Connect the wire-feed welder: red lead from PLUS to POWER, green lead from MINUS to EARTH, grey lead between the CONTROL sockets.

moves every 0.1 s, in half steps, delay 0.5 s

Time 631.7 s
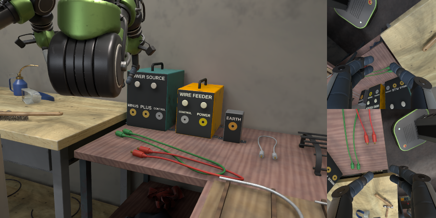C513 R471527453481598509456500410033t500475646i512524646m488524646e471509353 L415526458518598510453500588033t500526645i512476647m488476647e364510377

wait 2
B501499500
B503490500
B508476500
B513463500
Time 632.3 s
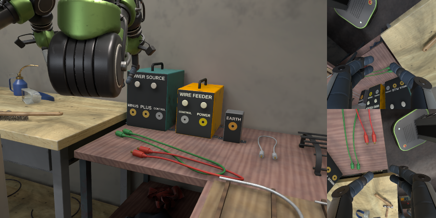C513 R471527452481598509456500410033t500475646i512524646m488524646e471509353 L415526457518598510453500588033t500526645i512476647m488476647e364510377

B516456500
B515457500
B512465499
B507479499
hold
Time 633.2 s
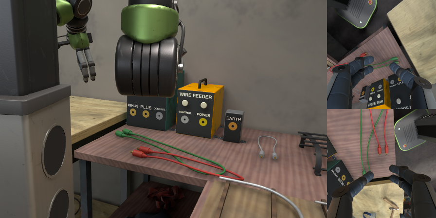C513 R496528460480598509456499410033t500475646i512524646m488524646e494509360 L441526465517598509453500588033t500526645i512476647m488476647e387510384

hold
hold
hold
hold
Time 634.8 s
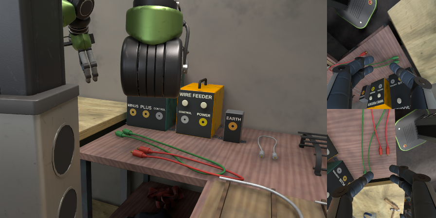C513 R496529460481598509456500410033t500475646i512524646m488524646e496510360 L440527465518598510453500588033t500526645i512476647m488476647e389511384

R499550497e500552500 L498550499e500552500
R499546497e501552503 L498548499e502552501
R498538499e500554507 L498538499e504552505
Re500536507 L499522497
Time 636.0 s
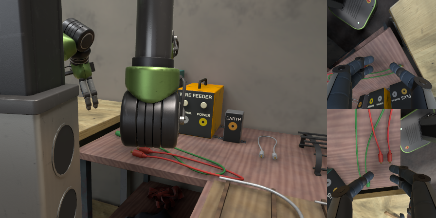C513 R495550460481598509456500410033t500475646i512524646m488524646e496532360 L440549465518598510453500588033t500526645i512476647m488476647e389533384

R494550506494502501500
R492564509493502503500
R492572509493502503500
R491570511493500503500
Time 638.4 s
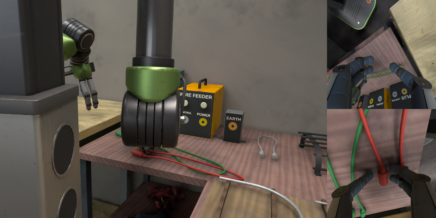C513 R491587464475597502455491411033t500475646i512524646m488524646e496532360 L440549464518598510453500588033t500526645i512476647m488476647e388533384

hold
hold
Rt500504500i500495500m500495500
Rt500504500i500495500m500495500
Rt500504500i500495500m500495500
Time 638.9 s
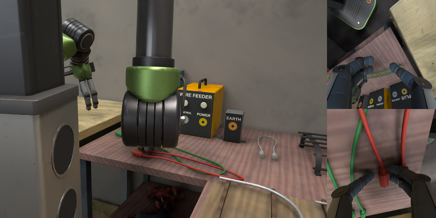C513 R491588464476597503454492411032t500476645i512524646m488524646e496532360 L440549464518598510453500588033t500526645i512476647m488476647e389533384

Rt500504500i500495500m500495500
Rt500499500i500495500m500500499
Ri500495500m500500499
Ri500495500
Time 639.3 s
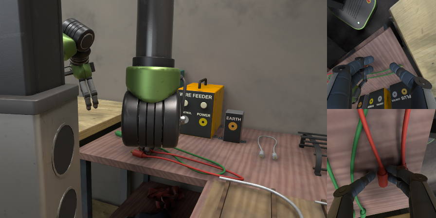C513 R491588464476597503454492411022t500479645i512519647m488519647e496532360 L440549465518598510453500588033t500526645i512476647m488476647e389533384

Rt500517493i500488495m500486495
Rt500533482i500476487m500473488
Rt500543470i500467479m500465480
Rt500540472
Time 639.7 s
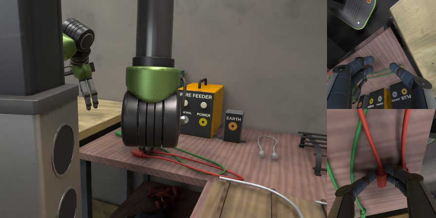C513 R491588464476597503455491411017t500481645i512513647m488517647e496532360 L440549465518598510453500588033t500526645i512476647m488476647e389533384

R503492499t500538473m500465480
R508474498t500538474i500466479
R517452504500506500500t500536477i500468481m500466482
R528434508500516500500t500532482i500472484m500470485
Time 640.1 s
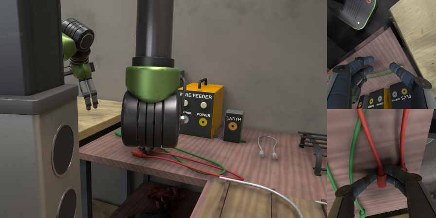C513 R491588464476597503454491411012t500484643i512512646m488515646e496532360 L440549464518598510453500588033t500526645i512476647m488476647e389533384

R542432520500532500500t500527486i500476487m500474488
R559442530500548500500
R568460539498560499500t500531482i500472484m500471485
R574474545498566499500t500535478i500469481m500467482
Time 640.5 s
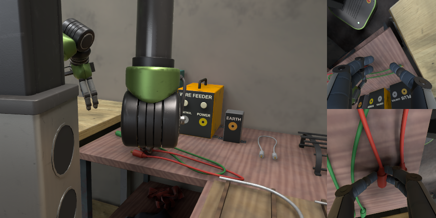C513 R492586464475597503454491412011t500485643i512512646m488515646e496532360 L440549465518598510453500588033t500526645i512476647m488476647e389533384

R572486546499568497500t500538474i500466479m500465480
R572492546499568497500t500536476i500468480m500466481
R571496545499568497500t500532482i500472484m500470485
R570498542498568499500t500529484i500474485m500472486
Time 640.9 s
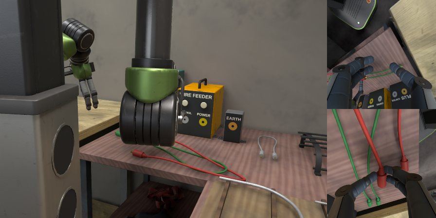C513 R500576468476597508437491423012t500484643i512512646m488515646e495532364 L440549464518598510453500588033t500526645i512476647m488476647e389533384

R570498542498568499500
R569498544498568499500
R569498544499568497500
R566498545499564497500
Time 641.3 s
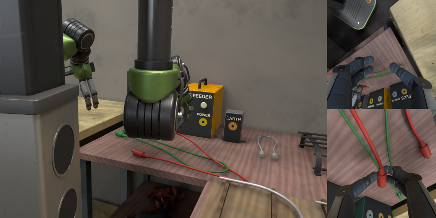C513 R513573476481597516412490454012t500485643i512512646m488515646e496533374 L440549465518598510453500588033t500526645i512476647m488476647e388533384

R562498544499556497500
R554498546500544500500t500529485
R541496543500530500500
R528496537500518500500t500527487i500475487m500473487
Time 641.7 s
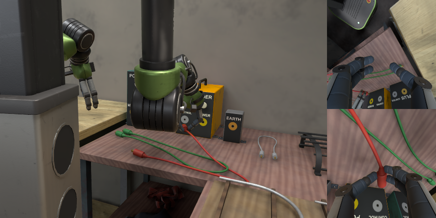C513 R526573484489597521401490494012t500484643i512512646m488515646e498533386 L440549465518598510453500588033t500526645i512476647m488476647e388533384

R516496527t500527486
hold
hold
hold
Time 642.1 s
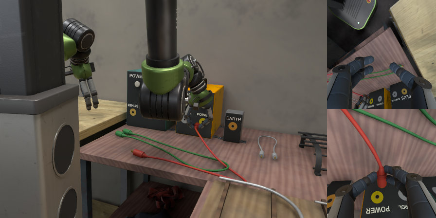C513 R537573492497597523404491526012t500484643i512511646m488515646e502530399 L440549465518598510453500588033t500526645i512476647m488476647e388533384

R498498499
hold
R499498502501502498500
R501498506504502498500
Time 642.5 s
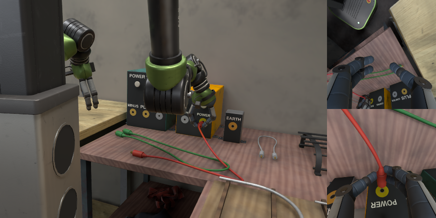C513 R540573497498597523405491531012t500484643i512511646m488515646e504528406 L440549465518598510453500588033t500526645i512476647m488476647e388533384

R502500508505502496500
R504500509
R502498511504500498500
R504498512
R504498512
R505498510
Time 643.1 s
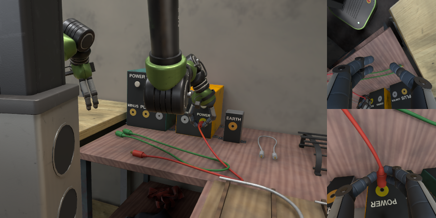C513 R540573497499597524406491532012t500484643i512511646m488515646e504528406 L440549465518598510453500588033t500526645i512476647m488476647e388533384

R503498507t500529484i500474485m500472485
Rt500533481i500471482m500468482
R501498503t500536477i500468480m500466480
Rt500538475i500466478m500464478
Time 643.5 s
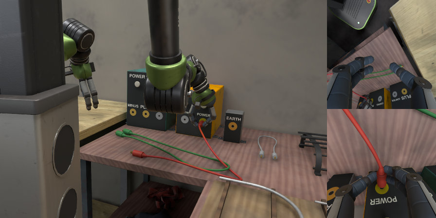C513 R541574500500597526406492532012t500484643i512511646m488515646e504527407 L440549464518598510453500588033t500526645i512476647m488476647e388533384

hold
Rt500537476
R501498506
R502498511
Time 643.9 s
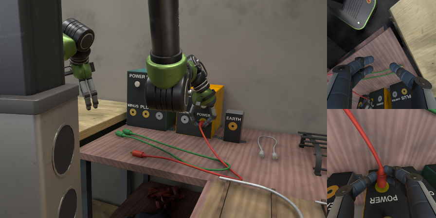C513 R542574501500597526405492532012t500484643i512511646m488515646e504527408 L440549464518598510453500588033t500526645i512476647m488476647e388533384

R505498515
R507496519
R508498521
R508498524
hold
Rt500539473i500467480m500466481
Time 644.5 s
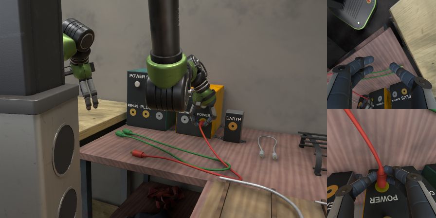C513 R542574501500597526405492532012t500484643i512511646m488514645e504527409 L440549464518598510453500588033t500526645i512476647m488476647e388533384

R507498519
hold
hold
R501498506
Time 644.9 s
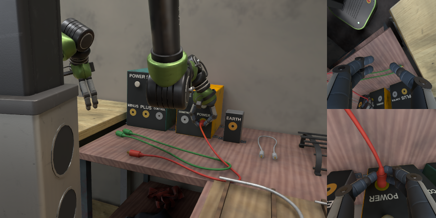C513 R542574503500597525405492532012t500484643i512511646m488515645e505526411 L440549464518598510453500588033t500526645i512476647m488476647e389533384

R497498493
R495498492
hold
hold
hold
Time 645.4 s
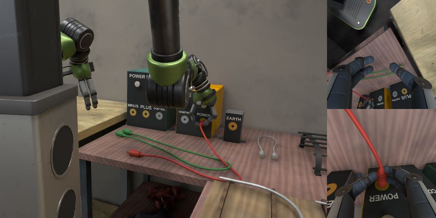C513 R542574503500597525406492532012t500485643i512512646m488515645e505525412 L440549464518598510453500588033t500526645i512476647m488476647e388533384

Rt500536476i500469482m500467483
R496498495t500532481i500473485m500471486
Rt500535477i500470482m500468483
R497498493t500538473i500467479m500465480
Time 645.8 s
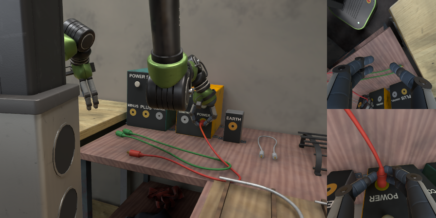C513 R542574503500597526405492532011t500485643i512511646m488515646e505526410 L440550465518598510453500588033t500526645i512476647m488476647e389533384

Ri500467480
hold
hold
R498496496500500500500
hold
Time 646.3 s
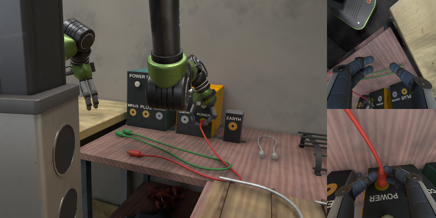C513 R542574502500596526405492532012t500485643i512511646m488515646e505526410 L440549465518598510453500588033t500526645i512476647m488476647e388533384

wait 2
R498498496t500525487i500479490m500478490
Rt500505499i500496499m500496499
Rt500499500i500501500m500501500
Rt500498500i500502500m500502500
Rt500497499i500503499m500503499
Rt500494500i500508500m500507500
Rt500491501i500510500m500507500
Rt500493502
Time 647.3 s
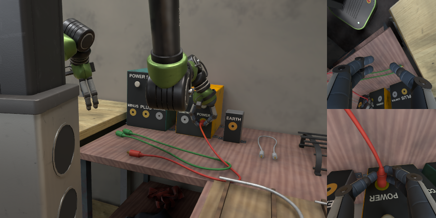C513 R542573502500596526405492532014t500484644i512513647m488516646e505526410 L440549464518598510453500588033t500526645i512476647m488476647e388533384

Rt500498502
Rt500500501
R498490496
R497474486
R491456473500496500500
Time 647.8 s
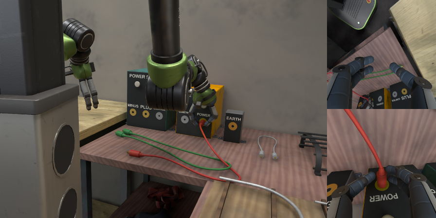C513 R542574502500596526405492532026t500477643i512519647m488522646e505526409 L440549464518598510453500588033t500526645i512476647m488476647e388533384

R478446457498488499500
R460448444498474499500
R437468431497454501500
R421486423497438501500
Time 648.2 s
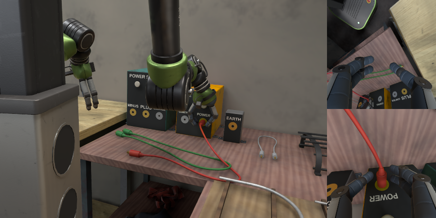C513 R542573502500596526405492532033t500474645i512524647m488525646e505526409 L440549465518598510453500588033t500526645i512476647m488476647e388533384

R413498421497430501500
R413500421498426499500
R413502421498426499500
R414502423498426499500
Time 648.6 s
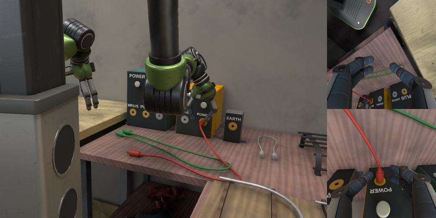C513 R539565496499597526404492525033t500474645i512524647m488525646e503529404 L440549465518598510453500588033t500526645i512476647m488476647e388533384

R414502423497428501500
R414500423497428501500
R414500423497428501500
R417502426499430502500
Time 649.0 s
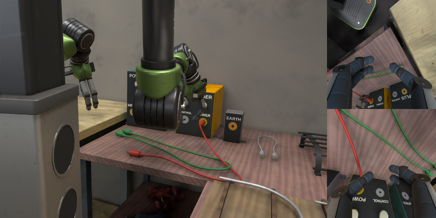C513 R524564483489597522401492486033t500474645i512524647m488525646e498532387 L440549464518598510453500588033t500526645i512476647m488476647e388533384

R423502432499438502500
R432502440499448502500
R446500451500458500500
R460500465500470500500
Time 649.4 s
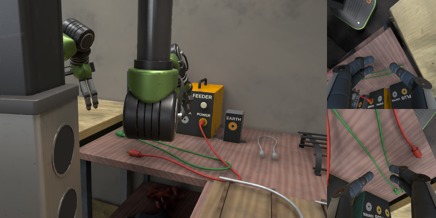C513 R509564470482597514417492445033t500474645i512524647m488525646e496533370 L440549464518598510453500588033t500526645i512476647m488476647e388533384

R478500479499482502500
hold
hold
R499500497500500500500
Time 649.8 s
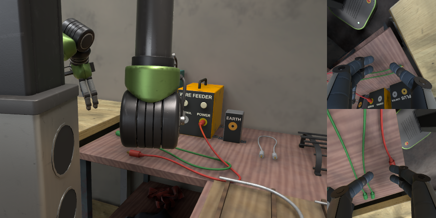C513 R495565458479598505444492418033t500474645i512524647m488525646e496531357 L440549464518598510453500588033t500526645i512476647m488476647e388533384

hold
hold
R494506501500494500500
R491516504500490500500
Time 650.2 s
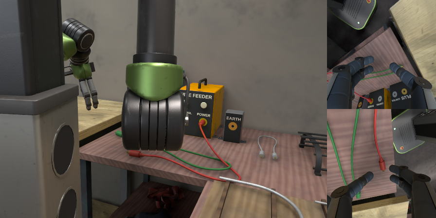C513 R490565454478597502456491411033t500474645i512524647m488525646e497530354 L440549464518598510453500588033t500526645i512476647m488476647e389533384

R484538506500486500500
R480556506500486500500
R477574502500490500500
R479580499
R483574496
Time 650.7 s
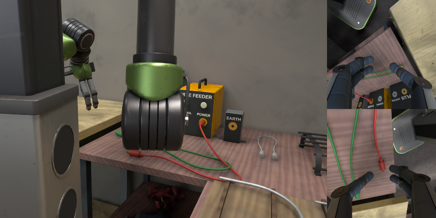C513 R489566454478597501457491410033t500474645i512524647m488525646e497530354 L440549464518598510453500588033t500526645i512476647m488476647e389533384

R486564496
R488548497
R490534496
R494518498
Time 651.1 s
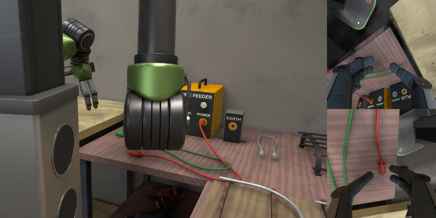C513 R486576455478597499464491407033t500474645i512524647m488525646e498531354 L440549465518598510453500588033t500526645i512476647m488476647e389533384

hold
hold
Rt500499501
R499502497
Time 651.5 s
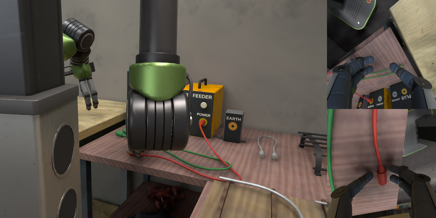C513 R484587455478597499464491407033t500474645i512524647m488525646e499530353 L440549465518598510453500588033t500526645i512476647m488476647e389533384

Rt500502501i500496500m500497500
Rt500504500i500495500m500496500
Rt500504500i500495500m500496500
Rt500505500i500495500m500496500
Rt500504500i500495500m500496500
Rt500504500i500495500m500496500
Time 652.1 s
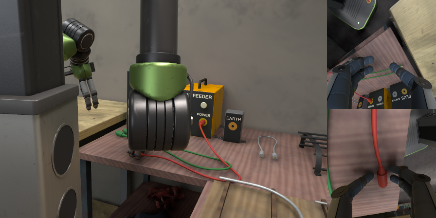C513 R483588455478598500464492407032t500475645i512524647m488525646e499530353 L440549464518598510453500588033t500526645i512476647m488476647e389533384

Rt500504500i500495500m500496500
Rt500504500i500495500m500496500
Rt500499500i500495500m500501500
Rt500501500i500499500m500499500
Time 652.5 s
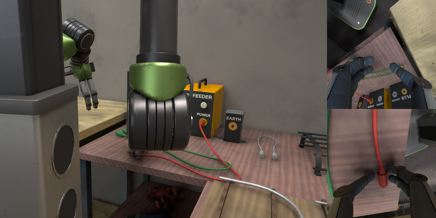C513 R483588455478598500464492407024t500479645i512519647m488521646e499530353 L440549465518598510453500588033t500526645i512476647m488476647e389533384

Rt500517492i500487494m500486495
Rt500534481i500475487m500473488
R499498497t500542469i500466479m500465480
R504480498t500540471
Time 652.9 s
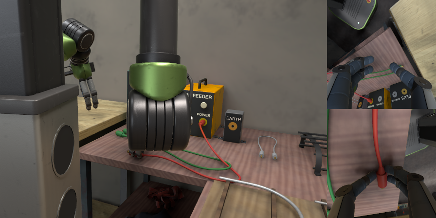C513 R483588455478598500464492407017t500482645i512514647m488517647e499530353 L440549465518598510453500588033t500526645i512476647m488476647e389533384

R510458499t500537475i500467480m500467481
R513432509500506500500t500532481i500471483m500470484
R513420520500514500500t500527486i500474487m500474488
R504434550500534500500t500529484i500473485m500472486
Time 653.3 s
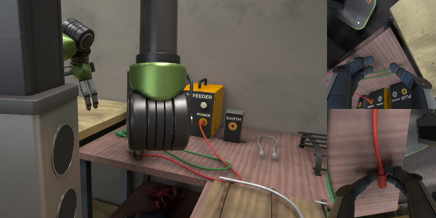C513 R483588455478597500464491407013t500484644i512512646m488516646e499530353 L440549464518598510453500588033t500526645i512476647m488476647e389533384

R493458578498554499500t500533480i500470483m500469484
R484482596498568499500t500537476i500467480m500466481
R479492603499574497500t500538474i500465479m500465480
R480496601501576498500t500536476i500467480m500466481
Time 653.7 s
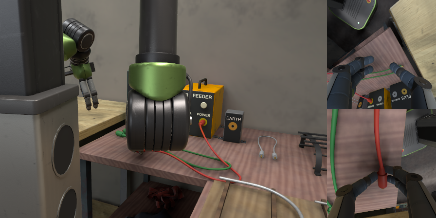C513 R485583455478597499463491407012t500486643i512513646m488516646e498530353 L440549465518598510453500588033t500526645i512476647m488476647e389533384

R480496599501576498500t500532481i500470483m500470484
R481496597500576500500t500529484i500473485m500472486
R480494599500576500500
R480496599498576499500t500533480i500469482m500469483
